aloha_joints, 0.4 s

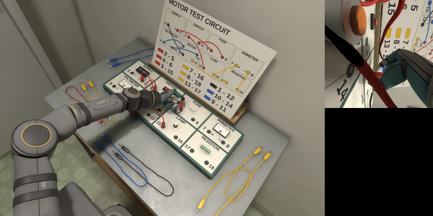R joints -70 81 -63 80 -16 22 50, 621 135 54, 29 -71 -65, 96 18 23, 15, tips 14 21 104, 12 61 105, 6 36 62. Torso joints 541. Base. Camera 220 -93 744, 42 33 -84, 67 -74 4
[-1.215, 1.421, -1.091, 1.403, -0.283, 0.385, 0.872, 0.19, 0.014, 0.021, 0.104, 0.012, 0.061, 0.105, 0.006, 0.036, 0.062, 0.541, 0.000, 0.000, 0.000]

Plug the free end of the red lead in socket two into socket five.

[-1.226, 1.300, -1.069, 1.565, -0.375, 0.137, 0.732, 0.15, 0.013, 0.025, 0.105, 0.013, 0.058, 0.105, 0.006, 0.036, 0.062, 0.541, 0.000, 0.000, 0.000]
